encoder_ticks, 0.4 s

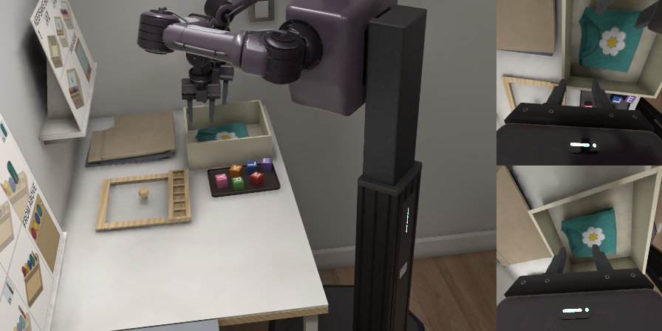R joints 98 24 -111 91 -64 8 36, 515 -63 153, 5 12 -99, -85 -51 -10, 50. L joints 100 20 -111 99 -71 0 119, 474 58 154, 10 1 -100, -75 -66 -8, 50. Torso joints 786. Base. Camera -719 1446 1096, 51 -69 -52, -82 -57 -5
3168,2318,780,3078,1316,2134,2462,50,3182,2280,784,3175,1243,2053,3408,50,786,0,0,2048

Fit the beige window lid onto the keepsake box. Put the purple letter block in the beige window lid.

3167,2313,800,3154,1269,2098,2695,47,3191,2378,771,3181,1235,2102,3319,50,787,0,0,2048
